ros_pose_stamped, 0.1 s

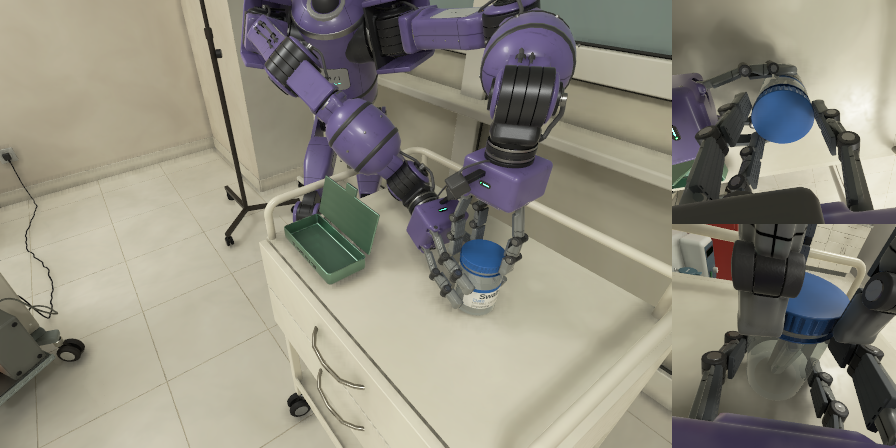R 751 382 769, 78 54 -32, 57 -82 0, 69. L 750 383 842, 0 0 -100, 71 70 0, 67. Camera 1271 258 1259, -79 -18 -59, -20 98 -4
right_pose: {position: {x: 0.7508, y: 0.3818, z: 0.7688}, orientation: {x: -0.775, y: -0.245, z: -0.556, w: 0.175}}
right_gripper: {position: 0.0687}
left_pose: {position: {x: 0.7500, y: 0.3832, z: 0.8424}, orientation: {x: -0.385, y: -0.923, z: 0.000, w: 0.001}}
left_gripper: {position: 0.0670}

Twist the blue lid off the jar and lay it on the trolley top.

right_pose: {position: {x: 0.7507, y: 0.3822, z: 0.7687}, orientation: {x: -0.775, y: -0.245, z: -0.556, w: 0.175}}
right_gripper: {position: 0.0590}
left_pose: {position: {x: 0.7500, y: 0.3831, z: 0.8454}, orientation: {x: -0.369, y: -0.929, z: 0.000, w: 0.001}}
left_gripper: {position: 0.0573}
